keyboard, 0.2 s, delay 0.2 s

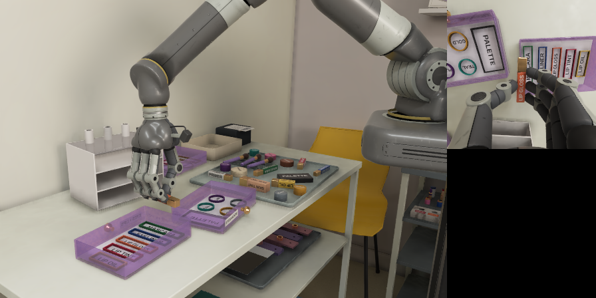R -149 363 940, 5 99 -10, -61 -5 -79, 14, tips 0 -20 176, 30 17 178, 0 18 178, -30 17 178. Base. Camera 460, 0 26 96, 100 -1 0

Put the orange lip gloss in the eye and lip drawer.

> a14 f7 s33 q2 x14
